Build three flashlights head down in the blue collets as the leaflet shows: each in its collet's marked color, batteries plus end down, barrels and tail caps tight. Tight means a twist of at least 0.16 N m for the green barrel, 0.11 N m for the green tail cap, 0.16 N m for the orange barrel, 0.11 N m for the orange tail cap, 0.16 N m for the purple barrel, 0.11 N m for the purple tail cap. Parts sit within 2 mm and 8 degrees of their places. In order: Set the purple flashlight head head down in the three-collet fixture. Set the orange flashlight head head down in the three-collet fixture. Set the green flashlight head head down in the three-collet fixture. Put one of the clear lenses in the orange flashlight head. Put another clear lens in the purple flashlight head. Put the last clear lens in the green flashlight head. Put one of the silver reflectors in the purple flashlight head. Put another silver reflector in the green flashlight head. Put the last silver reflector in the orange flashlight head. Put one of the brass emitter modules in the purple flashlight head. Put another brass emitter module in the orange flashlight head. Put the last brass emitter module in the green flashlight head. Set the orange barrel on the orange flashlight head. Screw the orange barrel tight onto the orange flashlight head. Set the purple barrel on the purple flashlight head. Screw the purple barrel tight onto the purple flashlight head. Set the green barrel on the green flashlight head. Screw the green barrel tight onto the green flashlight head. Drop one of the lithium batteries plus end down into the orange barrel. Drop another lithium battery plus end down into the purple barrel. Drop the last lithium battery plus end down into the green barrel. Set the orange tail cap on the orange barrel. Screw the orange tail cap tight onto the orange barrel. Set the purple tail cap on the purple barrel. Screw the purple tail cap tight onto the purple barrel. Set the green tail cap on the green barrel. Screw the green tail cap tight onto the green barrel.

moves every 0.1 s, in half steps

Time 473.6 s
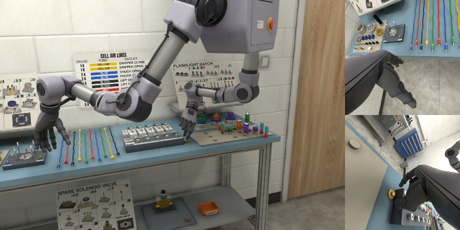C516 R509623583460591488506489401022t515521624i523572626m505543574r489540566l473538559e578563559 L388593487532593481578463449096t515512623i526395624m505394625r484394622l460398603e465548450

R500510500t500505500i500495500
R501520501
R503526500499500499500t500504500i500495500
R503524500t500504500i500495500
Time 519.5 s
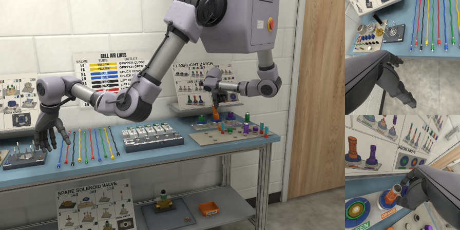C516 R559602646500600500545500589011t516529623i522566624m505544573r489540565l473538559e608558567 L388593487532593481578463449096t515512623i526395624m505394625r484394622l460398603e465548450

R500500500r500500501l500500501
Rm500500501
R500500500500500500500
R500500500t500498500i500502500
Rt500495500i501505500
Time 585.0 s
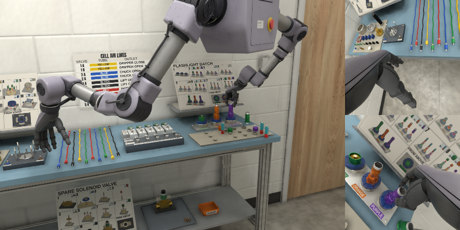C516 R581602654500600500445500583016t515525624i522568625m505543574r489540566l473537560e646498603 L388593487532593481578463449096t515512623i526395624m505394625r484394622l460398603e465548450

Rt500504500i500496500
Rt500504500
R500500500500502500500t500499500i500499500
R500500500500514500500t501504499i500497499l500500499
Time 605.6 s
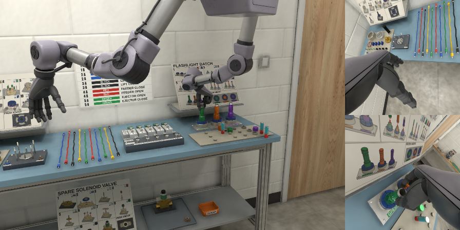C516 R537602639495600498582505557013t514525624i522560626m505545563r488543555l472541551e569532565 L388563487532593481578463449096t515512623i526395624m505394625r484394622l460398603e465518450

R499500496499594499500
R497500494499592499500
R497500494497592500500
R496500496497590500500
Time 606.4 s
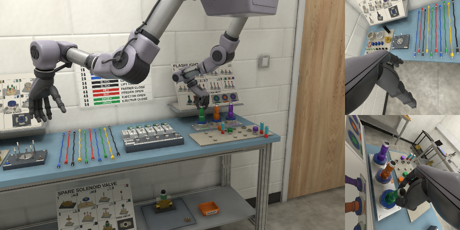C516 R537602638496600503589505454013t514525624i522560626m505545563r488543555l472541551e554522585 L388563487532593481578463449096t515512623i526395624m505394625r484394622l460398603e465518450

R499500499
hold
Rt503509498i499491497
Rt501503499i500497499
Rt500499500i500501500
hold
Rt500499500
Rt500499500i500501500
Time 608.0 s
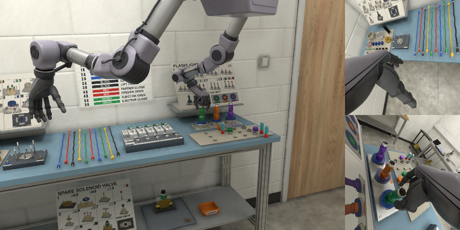C516 R536602638496600502588505453025t515518624i523574626m505543573r489540566l473538559e554522585 L388563487532593481578463449096t515512623i526395624m505394625r484394622l460398603e465518450

Rt500501500
Rm500500501
hold
R497500500499502499500
R496498501497502497500
R493496504496500496500
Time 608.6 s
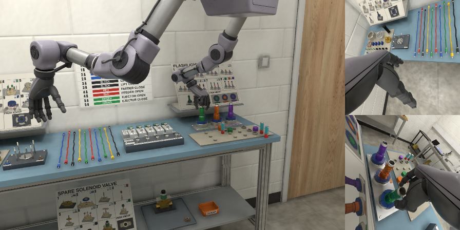C516 R536602638497600502588503453024t515519624i523573626m505543574r489540566l473538559e553521586 L388563487532593481578463449096t515512623i526395624m505394625r484394622l460398603e465518450

R494496503497498494500
R496496501499500496500
hold
R501500501
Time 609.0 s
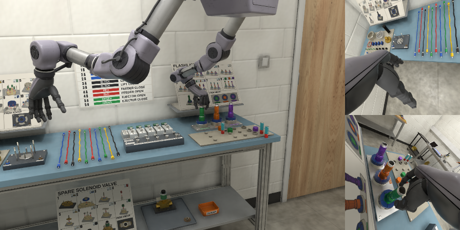C516 R535601638500600500588500453024t515519624i523573626m505543574r489540566l473538559e550519587 L388563487532593481578463449096t515512623i526395624m505394625r484394622l460398603e465518450

hold
hold
R501500499500478500500t500501500i500498500
R501500499500452500500t500502500
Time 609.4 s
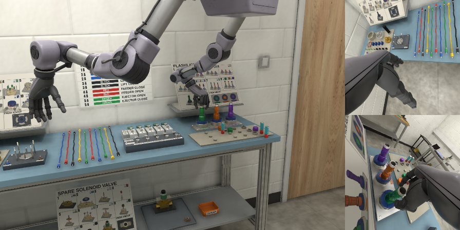C516 R535601639500600500590500457024t515519624i523573626m505543574r489540566l473538559e550519586 L388563487532593481578463449096t515512623i526395624m505394625r484394622l460398603e465518450

R503502497500424500500t500506499i499493499m500500498r500500499l500500499
R503502500500404500500t500502500i500499500m500501500r500500501l500499500
R504502499501392501500r500500501
R504502499501388501500m500500501l500500501
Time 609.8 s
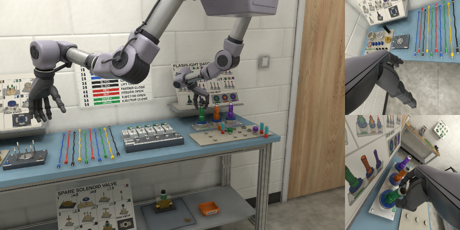C516 R536601638499600499596501528020t515522624i523570626m505544574r489540566l473537559e558528573 L388563487532593481578463449096t515512623i526395624m505394625r484394622l460398603e465518450

R504502502503386500500
R503502503503384500500
R503502500501384501500
R503500503503386503500
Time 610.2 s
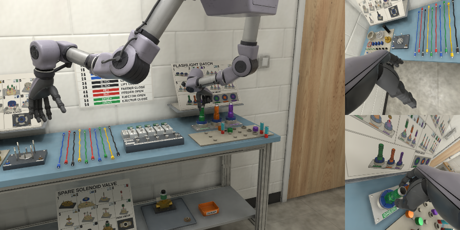C516 R537601639501600499546501589020t515522624i523571626m505543574r489540566l473538560e575533559 L388563487532593481578463449096t515512623i526395624m505394625r484394622l460398603e465518450

R501498504503388503500
R501500504503386503500
R500500503500386503500
R500498503500388503500
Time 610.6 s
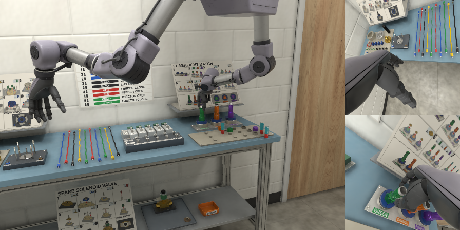C516 R537601639501600499469501595020t515522624i523571626m505543574r489540566l473538560e594533557 L388563487532593481578463449096t515512623i526395624m505394625r484394622l460398603e465518450

R498498504500390503500
R500498506501392504500
R497498506498396504500
R497498503498396504500
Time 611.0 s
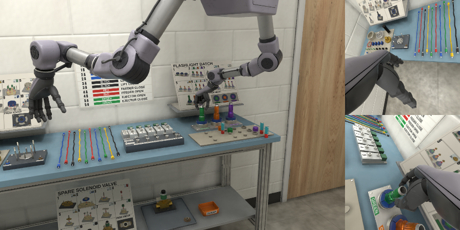C516 R536602640501600500412501548020t515522624i523571626m505543574r489540566l473538560e606528568 L388563487532593481578463449096t515512623i526395624m505394625r484394622l460398603e465518450

R494496503497392503500
R496496501497388503500
R493496501497388503500
R494496500497388503500
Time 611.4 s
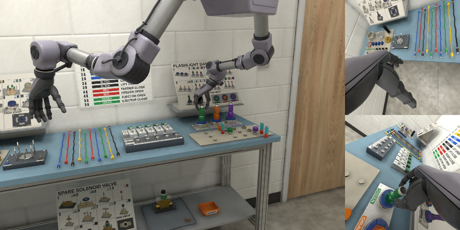C516 R536602640501600501402501482020t515522624i523571626m505543574r489540566l473538560e602523586 L388563487532593481578463449096t515512623i526395624m505394625r484394622l460398603e465518450

R494496500497388503500
R494496500499384501500
R494496497497386500500
R495498494499386499500
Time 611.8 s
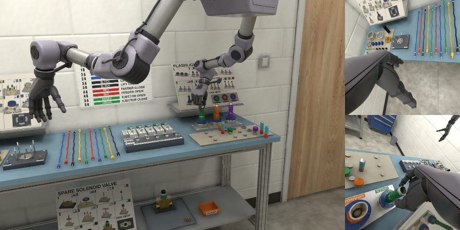C516 R535602640499600501445500417020t515522624i523571626m505543574r489540566l473538560e579520597 L388563487532593481578463449096t515512623i526395624m505394625r484394622l460398603e465518451

R495496494499388499500
R497496494500386497500
R499496496499404496500
R499498496499422496500
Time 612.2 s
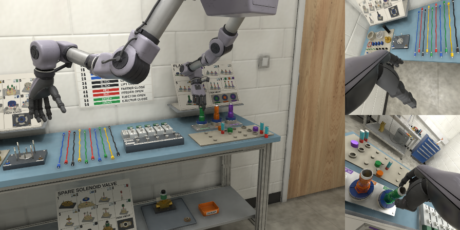C516 R535601639499600500523500403020t515522624i523571626m505543574r489540566l473538560e555513600 L388563487532593481578463449096t515512623i526395624m505394625r484394622l460398603e465518451

R499498499500450497500
R500498497
hold
hold
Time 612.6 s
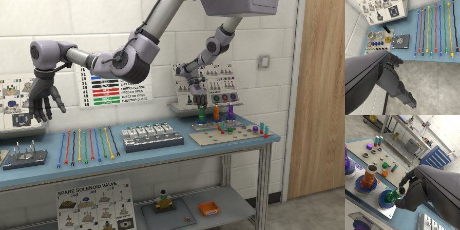C516 R535601639500600500537500407020t515522624i523571626m505543574r489540566l473538560e551512599 L388563487532593481578463449096t515512623i526395624m505394625r484394622l460398603e465518450

hold
R501500501t500504500i500496500
R503500503500502500500t500505500i500495500
Rt500505500i500495500
Rt500504500i500495500
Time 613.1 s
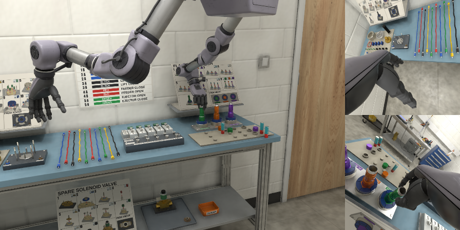C516 R535601639500600500537500407015t515526624i522567626m505543574r489540566l473538560e551512600 L388563487532593481578463449096t515512623i526395624m505394625r484394622l460398603e465518450

Rt500504500i500495500
R500500500500504500500t500499500i500498500
R500500500500520500500t501504499i500494498m500500499r500500499l500500499
R500500500500542500500t501509498i499490497m500500497r500500497l500500497
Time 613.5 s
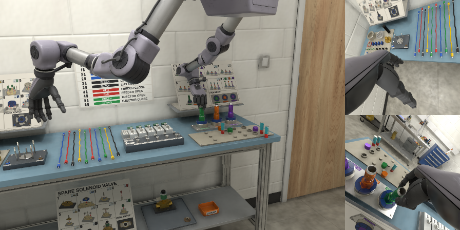C516 R535601639500600500534500406013t515527625i522565626m505543574r489540566l473538560e552512600 L388563487532593481578463449096t515512623i526395624m505394625r484394622l460398603e465518450

R500502503500570500500t501512497i499489496
R501502504500594500500m500500497r500500497l500500497
R503502506499610501500t503512497i499489497m500500497r500500497
R503500503499610501500m500500497r500500497l500500498
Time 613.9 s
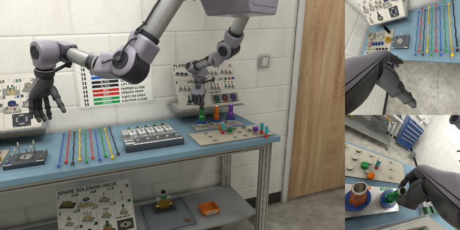C516 R535601640501600501472501404010t513529624i522564625m505544570r489540562l473538556e568517600 L388563487532593481578463449096t515512623i526395624m505394625r484394622l460398603e465518450

R501500504499612501500m500500497r500500497l500500498
R503502503500614503500
R506502503500614503500i499488496m500500497r500501497l500501498
R506502500500612503500
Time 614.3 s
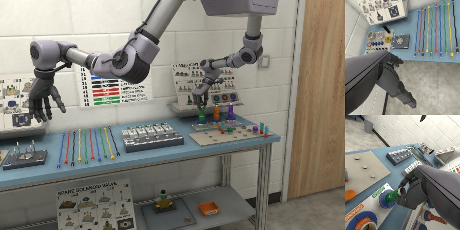C516 R536601640501600500412501452010t514529624i522564626m505544567r488541559l473538554e593522592 L388563487532593481578463449096t515512623i526395624m505394625r484394622l460398603e465518450

R506502500501614501500m500500497r500501498l500501498
R506502500501612501500
R504502499501608501500t504511497m500501498r500501499l500501499
R504502499503606500500
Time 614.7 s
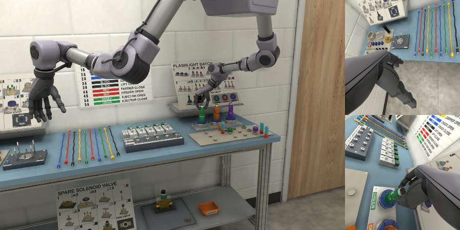C516 R536601641501600498404501528010t514528624i522563626m505544563r488542557l472539552e607525577 L388563487532593481578463449096t515512623i526395624m505394625r484394622l460398603e465518450

R503502497503602500500
R503502497503602500500
R502502496501604499500
R500502494503608497500
